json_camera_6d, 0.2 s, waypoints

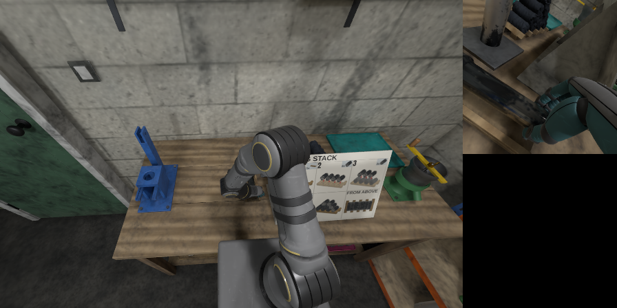R 96 178 797, -2 44 90, 100 -5 4, 25, tips 11 22 106, 19 60 108, 4 59 108. Base. Head -3 50. Camera 761, 0 -64 -77
{"arm": {"position": [0.096, 0.178, 0.797], "rotation": [-0.062, -0.897, 0.438, 0.998, -0.049, 0.042], "gripper": 0.025, "thumb": [0.011, 0.022, 0.106], "index": [0.019, 0.060, 0.108], "middle": [0.004, 0.059, 0.108]}, "base": [0.000, 0.000, 0.000], "head": [-0.051, 0.872]}

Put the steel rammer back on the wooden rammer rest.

{"arm": {"position": [0.096, 0.178, 0.810], "rotation": [-0.060, -0.926, 0.374, 0.998, -0.046, 0.044], "gripper": 0.010, "thumb": [0.015, 0.043, 0.100], "index": [0.018, 0.047, 0.105], "middle": [0.004, 0.050, 0.104]}, "base": [0.000, 0.000, 0.000], "head": [-0.050, 0.871]}
